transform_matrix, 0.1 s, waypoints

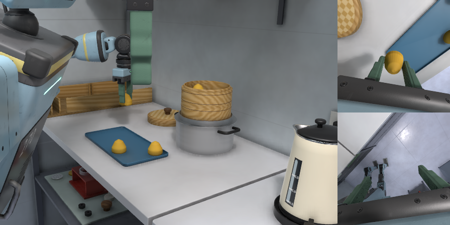R 342 -362 412, 0 0 -100, 0 -100 0, 110. L 300 579 138, 0 0 -100, -50 -87 0, 42. Base. Camera 336 -792 477, 9 96 -28, 100 -9 2
right matrix: 1.000 0.000 0.001 0.342 0.000 -1.000 -0.001 -0.362 0.001 0.001 -1.000 0.412; gripper: 0.110
left matrix: 0.868 -0.496 0.001 0.300 -0.496 -0.868 -0.002 0.579 0.002 0.001 -1.000 0.138; gripper: 0.042
base: 0.000 0.000 0.000

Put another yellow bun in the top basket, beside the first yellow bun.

right matrix: 1.000 0.000 0.000 0.342 0.000 -1.000 0.000 -0.362 0.000 0.000 -1.000 0.413
left matrix: 0.974 -0.225 0.003 0.369 -0.225 -0.974 -0.003 0.579 0.004 0.003 -1.000 0.208; gripper: 0.041
